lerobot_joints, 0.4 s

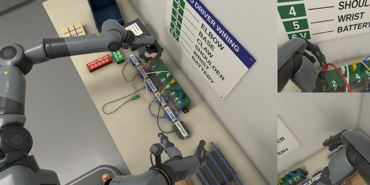R joints 52 26 -32 132 28 -115 126, 524 -3 325, 35 65 -68, 74 -64 -23, 96, tips 17 -13 122, 29 106 124, 6 107 125, -18 107 121. L joints 38 86 -41 95 107 -35 23, 646 367 146, 10 -54 -83, -99 -7 -7, 0, tips 15 -35 107, 25 -57 109, 6 -45 63, -14 -43 56. Torso joints 594. Camera 399 -62 949, 13 37 -92, 88 -47 -6
{"right_j1.pos": 52.3, "right_j2.pos": 26.1, "right_j3.pos": -32.3, "right_j4.pos": 131.8, "right_j5.pos": 27.5, "right_j6.pos": -115.2, "right_j7.pos": 126.3, "right_grip.pos": 100, "right_thumb_x.pos": 16.8, "right_thumb_y.pos": -12.7, "right_thumb_z.pos": 121.9, "right_index_x.pos": 29.1, "right_index_y.pos": 105.9, "right_index_z.pos": 123.5, "right_middle_x.pos": 5.6, "right_middle_y.pos": 107.0, "right_middle_z.pos": 124.6, "right_ring_x.pos": -18.0, "right_ring_y.pos": 106.8, "right_ring_z.pos": 121.1, "left_j1.pos": 37.5, "left_j2.pos": 86.4, "left_j3.pos": -41.0, "left_j4.pos": 95.4, "left_j5.pos": 106.7, "left_j6.pos": -34.8, "left_j7.pos": 23.0, "left_grip.pos": 0, "left_thumb_x.pos": 14.7, "left_thumb_y.pos": -34.7, "left_thumb_z.pos": 106.8, "left_index_x.pos": 24.8, "left_index_y.pos": -56.8, "left_index_z.pos": 108.9, "left_middle_x.pos": 5.6, "left_middle_y.pos": -44.9, "left_middle_z.pos": 63.3, "left_ring_x.pos": -13.6, "left_ring_y.pos": -42.8, "left_ring_z.pos": 56.3, "t1.pos": 593.9}

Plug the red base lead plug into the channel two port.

{"right_j1.pos": 52.3, "right_j2.pos": 26.1, "right_j3.pos": -32.2, "right_j4.pos": 131.8, "right_j5.pos": 27.5, "right_j6.pos": -115.1, "right_j7.pos": 126.3, "right_grip.pos": 100, "right_thumb_x.pos": 16.8, "right_thumb_y.pos": -12.7, "right_thumb_z.pos": 121.9, "right_index_x.pos": 29.1, "right_index_y.pos": 105.9, "right_index_z.pos": 123.5, "right_middle_x.pos": 5.6, "right_middle_y.pos": 107.0, "right_middle_z.pos": 124.6, "right_ring_x.pos": -18.0, "right_ring_y.pos": 106.8, "right_ring_z.pos": 121.1, "left_j1.pos": 42.8, "left_j2.pos": 76.8, "left_j3.pos": -47.2, "left_j4.pos": 87.0, "left_j5.pos": 102.3, "left_j6.pos": -37.2, "left_j7.pos": 43.0, "left_grip.pos": 0, "left_thumb_x.pos": 20.6, "left_thumb_y.pos": -52.9, "left_thumb_z.pos": 97.1, "left_index_x.pos": 24.0, "left_index_y.pos": -39.2, "left_index_z.pos": 96.8, "left_middle_x.pos": 5.6, "left_middle_y.pos": -45.2, "left_middle_z.pos": 63.9, "left_ring_x.pos": -13.4, "left_ring_y.pos": -42.1, "left_ring_z.pos": 56.8, "t1.pos": 594.0}
